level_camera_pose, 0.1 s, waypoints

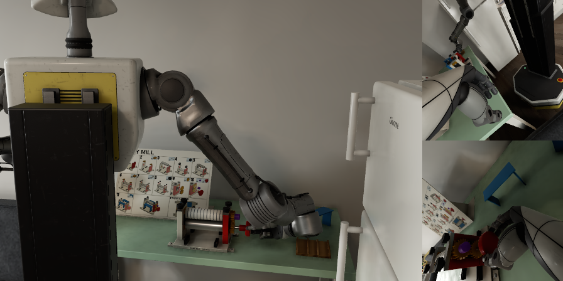R 153 643 1445, -98 15 12, 18 50 85, 48, tips 13 18 134, 25 82 135, 7 82 135, -11 47 60. L -612 574 1435, 0 100 0, -95 0 31, 36, tips 14 -25 134, 26 -77 136, 6 -77 135, -11 -43 71. Base. Camera 707, 0 21 98, 100 -1 0
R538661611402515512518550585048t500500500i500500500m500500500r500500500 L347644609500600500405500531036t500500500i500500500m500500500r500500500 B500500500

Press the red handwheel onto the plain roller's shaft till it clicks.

R533661612402516512518550585033t502532492i498484497m500485496r500499500 L347644609500600501405500532035r500499499
